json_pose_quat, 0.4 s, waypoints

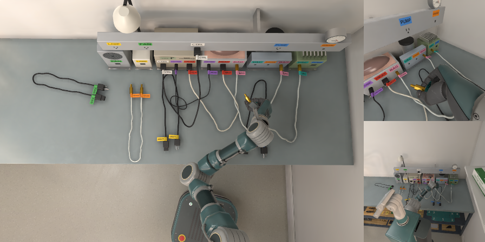R 50 -680 996, 47 -33 -82, -71 -70 -13, 4, tips 20 33 124, 16 57 125, 7 45 63, -10 43 56, -22 42 51. Base. Camera 267 -380 2125, 3 -13 -99, -96 -26 0
{"arm": {"position": [0.050, -0.680, 0.996], "rotation": [0.056, 0.872, -0.386, 0.297], "gripper": 0.004, "thumb": [0.020, 0.033, 0.124], "index": [0.016, 0.057, 0.125], "middle": [0.007, 0.045, 0.063], "ring": [-0.010, 0.043, 0.056], "little": [-0.022, 0.042, 0.051]}, "base": [0.000, 0.000, 0.000]}

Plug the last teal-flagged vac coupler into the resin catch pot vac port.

{"arm": {"position": [0.036, -0.734, 0.968], "rotation": [0.080, 0.796, -0.520, 0.299], "gripper": 0.000, "thumb": [0.021, 0.062, 0.111], "index": [0.022, 0.027, 0.109], "ring": [-0.011, 0.043, 0.056], "little": [-0.021, 0.041, 0.051]}}
